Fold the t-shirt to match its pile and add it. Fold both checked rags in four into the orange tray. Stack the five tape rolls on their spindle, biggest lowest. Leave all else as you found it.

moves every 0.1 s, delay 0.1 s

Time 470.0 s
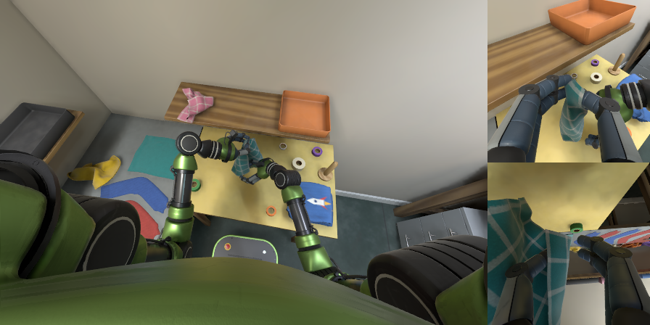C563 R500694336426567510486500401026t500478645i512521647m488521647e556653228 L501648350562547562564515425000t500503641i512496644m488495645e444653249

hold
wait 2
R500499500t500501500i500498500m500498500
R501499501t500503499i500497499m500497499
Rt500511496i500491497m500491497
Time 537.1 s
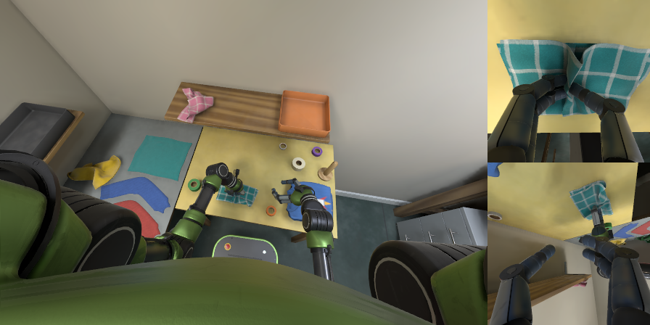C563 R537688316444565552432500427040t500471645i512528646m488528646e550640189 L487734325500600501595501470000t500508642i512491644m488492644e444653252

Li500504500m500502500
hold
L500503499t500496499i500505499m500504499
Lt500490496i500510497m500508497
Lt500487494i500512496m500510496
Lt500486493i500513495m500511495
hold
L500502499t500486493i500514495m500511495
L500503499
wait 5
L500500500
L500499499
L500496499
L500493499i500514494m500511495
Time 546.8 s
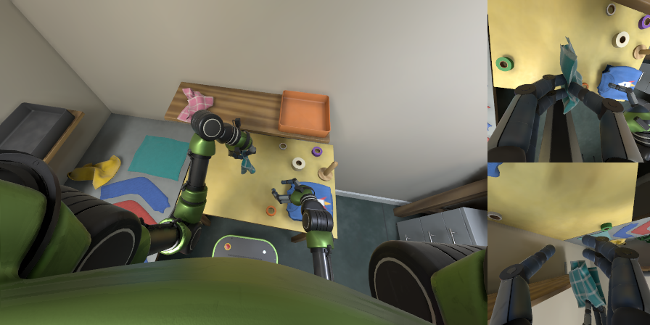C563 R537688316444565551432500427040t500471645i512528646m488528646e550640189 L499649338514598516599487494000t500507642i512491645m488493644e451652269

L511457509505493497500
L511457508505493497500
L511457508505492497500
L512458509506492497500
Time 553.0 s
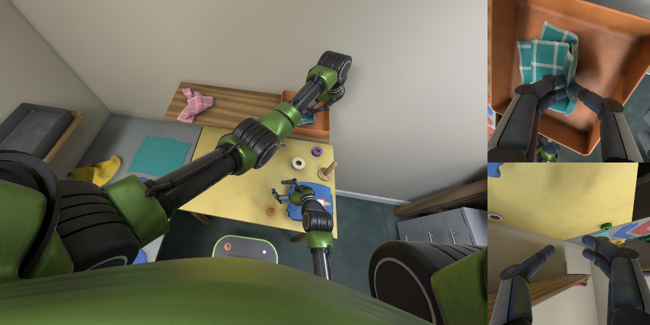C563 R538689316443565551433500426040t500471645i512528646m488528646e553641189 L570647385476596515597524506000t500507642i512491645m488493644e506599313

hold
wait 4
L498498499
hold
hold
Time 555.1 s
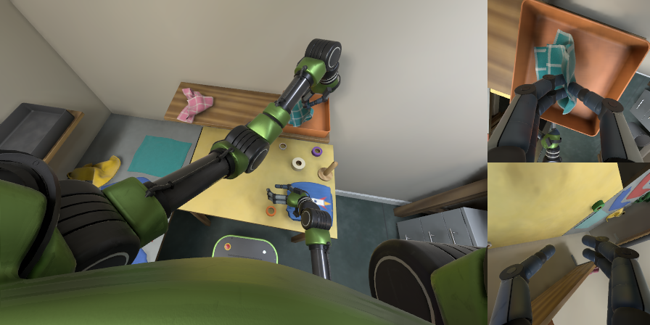C563 R531694316427548550431456442040t500471645i512528646m488528646e552643193 L564635386489598516599510506000t500507642i512491645m488493644e500607314

R491505499490507518500 L490478499501500494500
R491505499490508518500 L490477498502499494500
R492505500490508517500 L490474497503499494500
R492504500490508517500 L491472495503500494500
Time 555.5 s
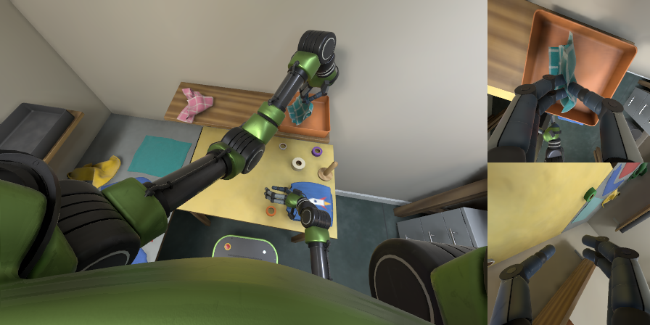C563 R529696315423540551437439453040t500471645i512528646m488528646e551644195 L561629386495598518600504507000t500507642i512491645m488493644e497610314

R493503501490508517500 L491472494503500494500
R493503501490508517500 L490473493504500495500
R493503501490507517500 L489475491504500495500
R494503501490507517500 L488478491504500495500
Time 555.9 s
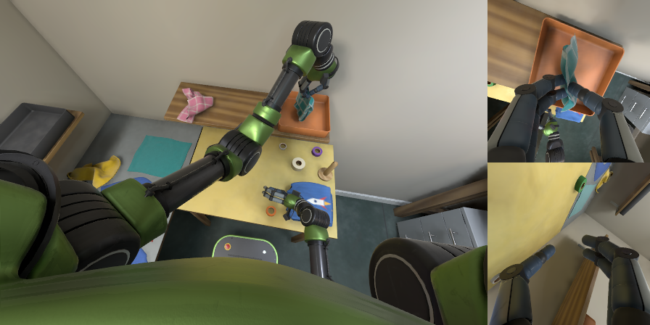C563 R527697316421531554446423466040t500471645i512528646m488528646e550645197 L559620384501598522600497507000t500507642i512491645m488493644e495612313

R494503501489507517500 L487482489504500494500
R495502501489508517500 L485486488504501494500
R495503501489508517500 L481488483505502495500
R495502501489508517500 L478491478506502495500
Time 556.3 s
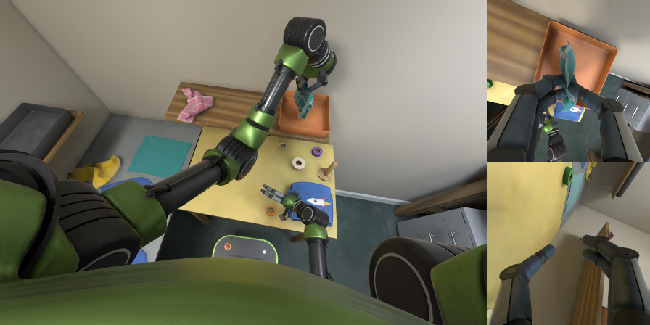C563 R526698317421522557460410480040t500471645i512528646m488528646e550646199 L555615381508596526599490506000t500507642i512491645m488493644e492617311

R496502502489507517500 L474492472507502495500
R496502502488507517500 L471493468507503495500
R496502502488507516500 L468494465507503495500
R497502502488507516500 L467495463507503495500
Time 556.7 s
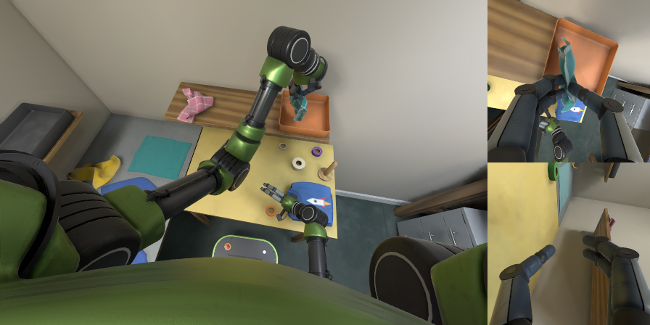C563 R525698318423515562477403495040t500471645i512528646m488528646e549647201 L547613372514593534599484502000t500507642i512491645m488494644e486627305

R497502502488507516500 L467496463507503495500
R498502502488507516500 L468497464508503496500
R498502502488507516500 L469499466509505497500
R498502503488507516500 L471502467510507498500
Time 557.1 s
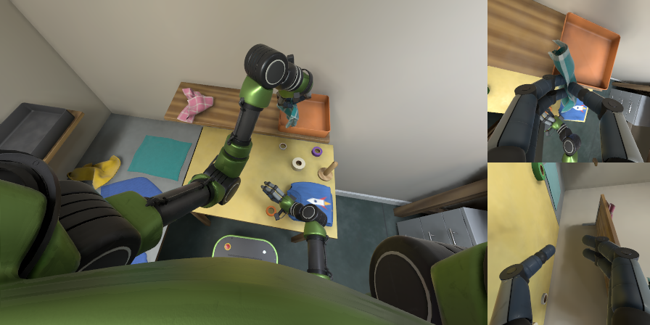C563 R524699319426510566495401509040t500471645i512528646m488528646e549648203 L537612361520589542598479496000t500507642i512491645m488494644e479636297

R498502502488507516500 L471506466511508499500
R498501502487507516500 L472509466512509500500
R499502502487506516500 L472512466513510501500
R499502502487506517500 L473515467513510501500
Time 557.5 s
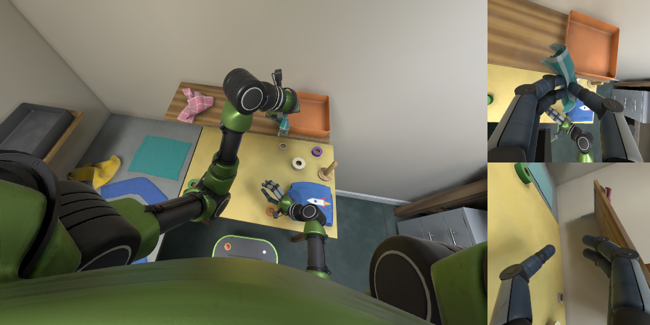C563 R524700320429507571514404523040t500471645i512528646m488528646e549649205 L528614350525582551597480484000t500507642i512491645m488494644e471645287

R500502502487506516500 L474519471513511501500
R500502502487506516500 L475521476513511500500
R500501502488505515500 L478521483513511501500
R499501501489504514500 L481520489513512503500
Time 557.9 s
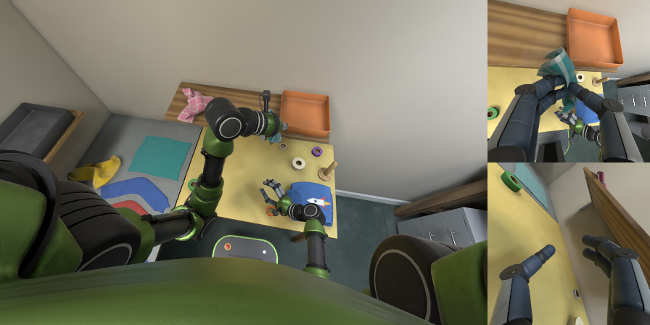C563 R523699321434505575533412535040t500471645i512528646m488528646e546648207 L519619342532574559594484469000t500507642i512491645m488494644e457650273

R499501501490504512500 L485518494512513506500
R500501501491503511500 L488518497512514508500
R501501501492503509500 L490518499511514510500
R501500501493502509500 L491520500511515511500
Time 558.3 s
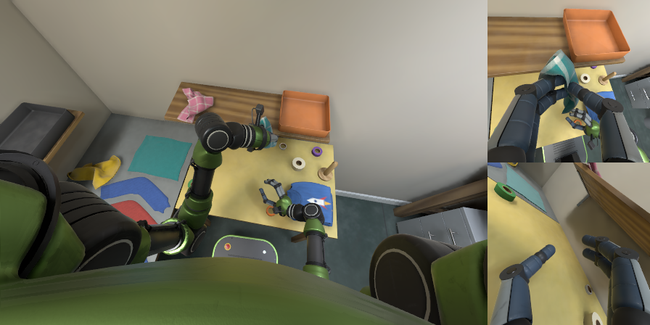C563 R523699321437505577546422542040t500471645i512528646m488528646e546649209 L515626341536568564588498452000t500507642i512491645m488494644e451652265

R500501500494502508500 L491521501511515511500
R500501500494502508500 L491523501511515511500
R499500500493502508500 L491524500511515511500
R500500500493502508500 L491525500512515511500
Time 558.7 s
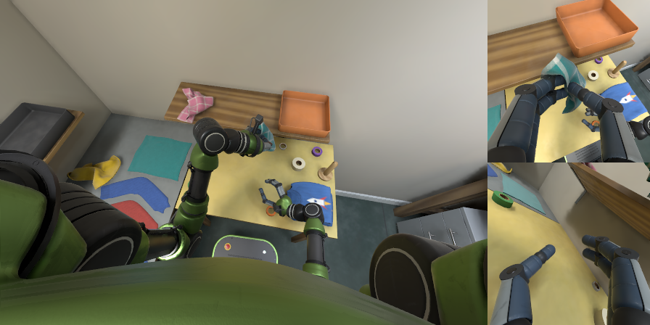C563 R523700322438504579553429546040t500471645i512528646m488528646e546649210 L512632342539565565579513440000t500507642i512491645m488494644e448653260

R500500499493502508500 L491526500512515511500
R500500499493502508500 L492526501511514511500
R500500500493502508500 L492525501511514511500
R500500500493502508500 L493525501511515511500
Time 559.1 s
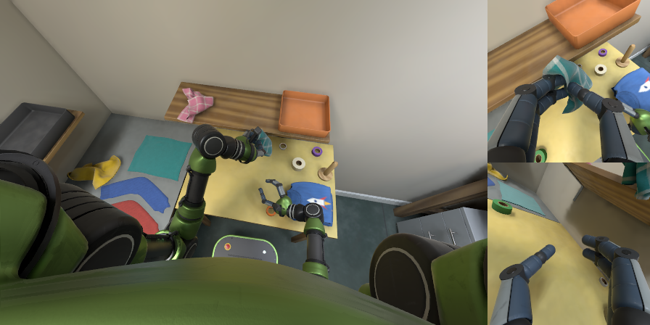C563 R523700322440505579561438550040t500471645i512528646m488528646e546649211 L510640343542561567566530431000t500506642i512491645m488494644e446653256

R500500500494502508500 L493524501511515511500
R500500500494501508500 L493523501512515511500
R500500500494501508500 L494522500511514512500
R500500500493501508500 L494520500511514512500
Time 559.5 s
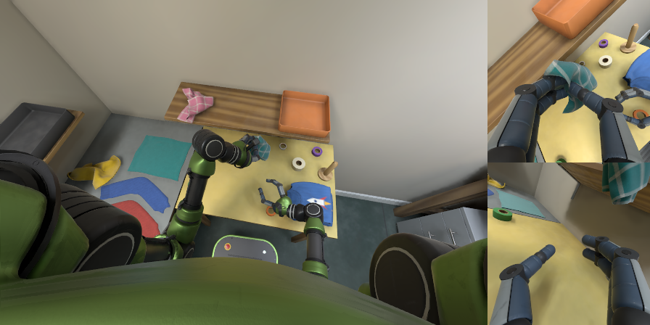C563 R523700322440506580567448553040t500471645i512528646m488528646e546650213 L508648343546558567549547426000t500506641i512491645m488494644e444653252

R500500499493501508500 L495518501511515512500
R500500499493501508500 L495517501510515512500
R501500499493501509500 L495516501509515513500
R500500500493501509500 L495516501509514513500
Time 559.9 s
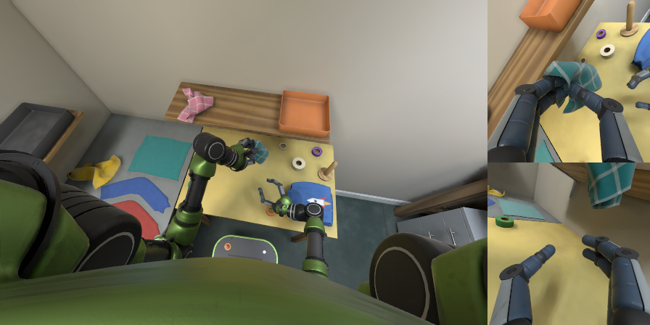C563 R523700322441507580572458556040t500471645i512528646m488528646e546650214 L506654344550556566529561426000t500506641i512491645m488494644e444653251

R500499500493501509500 L496515501509514514500
R500500500493501508500 L496515501509514514500
R500499499493501508500 L496515501509515514500
R500499499493501508500 L496514501509515513500
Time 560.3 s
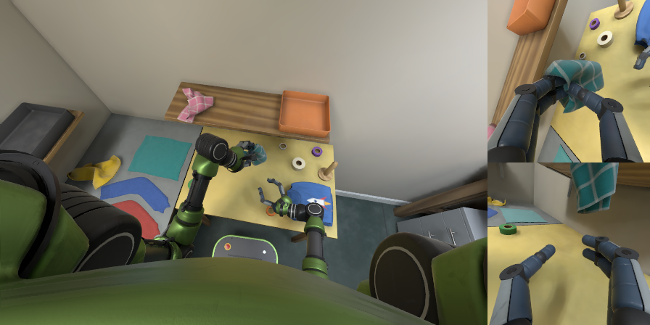C563 R523700322441507581576470558040t500471645i512528646m488528646e547650215 L505659345551557564508571430000t500506641i512491645m488494644e444653251

R500499499493501508500 L496513501509515513500
R500499499493500508500 L497513501509514513500
R501499499493500508500 L497513501509514514500
R501499498494500509500 L497512501509514514500
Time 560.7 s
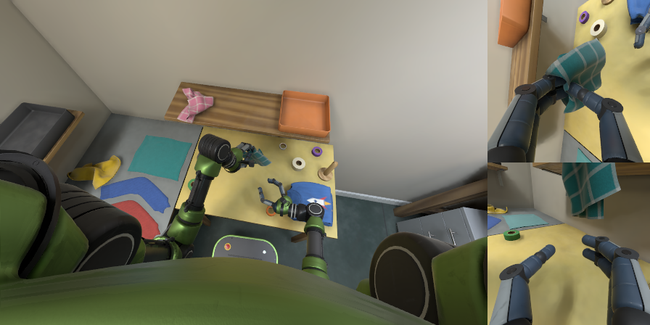C563 R524700322441509580578483560040t500471645i512528646m488528646e547651216 L504664345553559561483578439000t500506641i512491645m488494644e444653251

R501499498494500508500 L498511501509514514500
R500499499494500508500 L498511501509514513500
R500499499494500507500 L498509501508513512500
R500498499495500507500 L498507500507512511500
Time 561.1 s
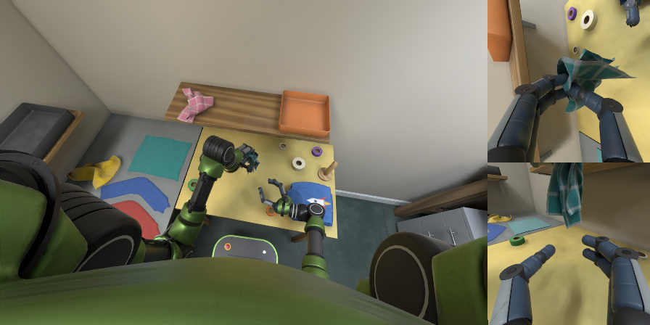C563 R524700322440509580580493560040t500471645i512528646m488528646e547651218 L504667346554561558465579450000t500506641i512491645m488494644e444653251

R500498499496500505500 L499505500506509508500
R500499499497500504500 L500504500504507506500
hold
hold
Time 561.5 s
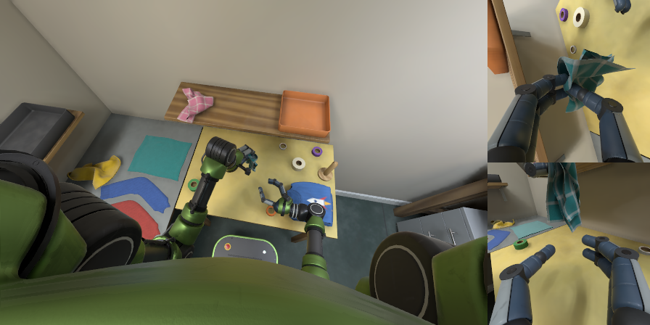C563 R524700322440509579580500560040t500471645i512528646m488528646e547651218 L504669346554562557455579457000t500506641i512491645m488494644e444653251

hold
hold
hold
hold
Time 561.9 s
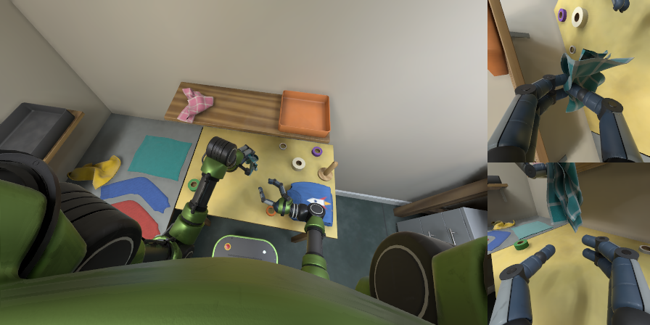C563 R524700322440509579580500560040t500471645i512528646m488528646e547651218 L504669346554562557455578458000t500506641i512491645m488494644e444653252

R500499498
L500499499
hold
hold
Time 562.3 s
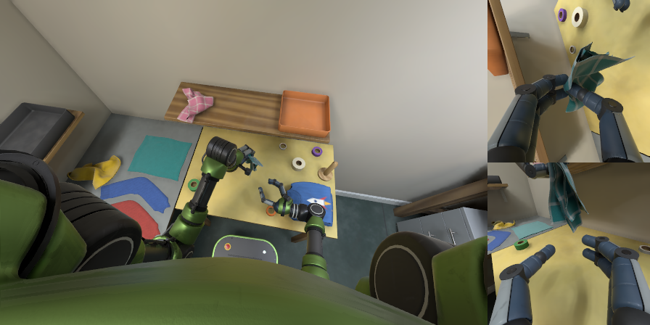C563 R524700322440509579580500560040t500471645i512528646m488528646e547651218 L504669346554562557455578458000t500506641i512491645m488494644e444653252

hold
hold
hold
hold
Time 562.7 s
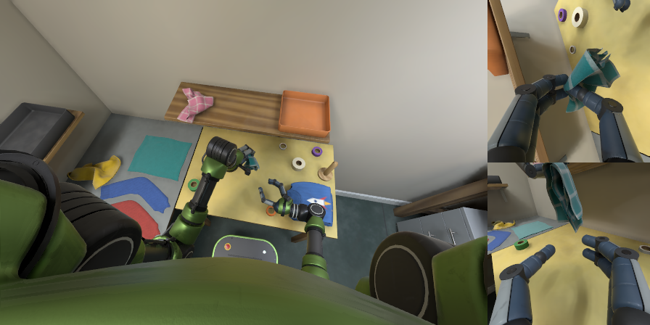C563 R524700322440509579580500560040t500471645i512528646m488528646e547651218 L504669346554562557455578458000t500506641i512491645m488494644e444653252

hold
hold
hold
hold
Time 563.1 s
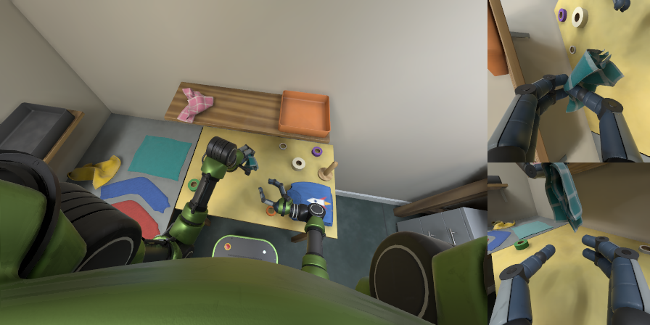C563 R524700322440509579580500560040t500471645i512528646m488528646e547651218 L504669346554562557455578458000t500506641i512491645m488494644e444653252

hold
hold
hold
hold
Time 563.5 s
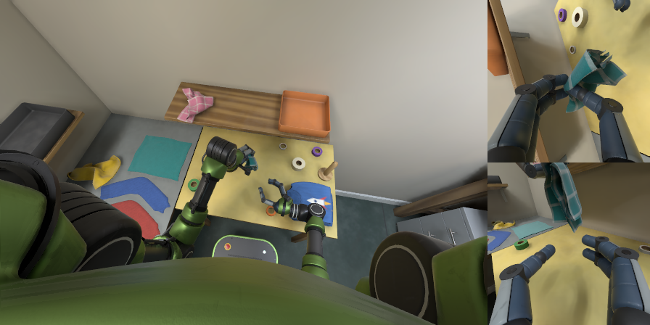C563 R524700322440509579580500560040t500471645i512528646m488528646e547651218 L504669346554562557455578458000t500506641i512491645m488494644e444653252

hold
hold
hold
hold
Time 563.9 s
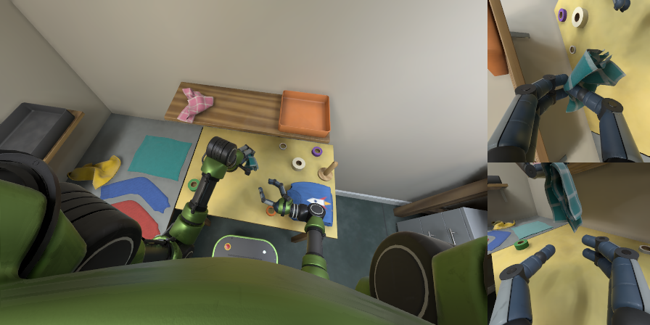C563 R524700322440509579580500560040t500471645i512528646m488528646e547651218 L504669346554562557455578458000t500506641i512491645m488494644e444653252

hold
hold
hold
hold
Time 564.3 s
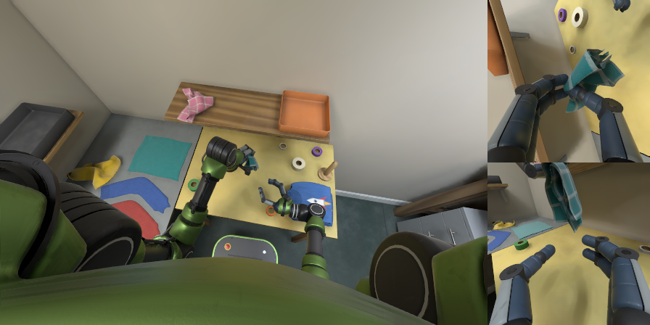C563 R524700322440509579580500560040t500471645i512528646m488528646e547651218 L504669346554562557455578458000t500506641i512491645m488494644e444653252

hold
R498500500501501499500t500501500m500499500
R496500501502502499500m500500501
R492501503504505498500t500504500i500497500m500497500
R490501504506507497500t500501500i500499500m500499500
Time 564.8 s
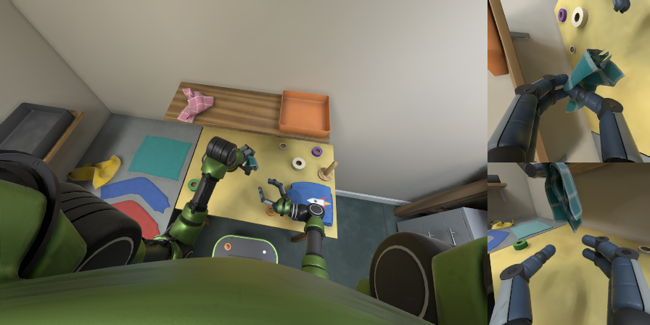C563 R523700322442508581581498559039t500472645i512528646m488528647e547651217 L504669346554562557455578458000t500506641i512491645m488494644e444653252

R487502506508509495500t500503499i500498499m500497499
R485502507510510494500t500501500i500500501m500499500
R483503508510511494500t500500501i500500501
R483503508511512494500t500499500i500501500m500501500
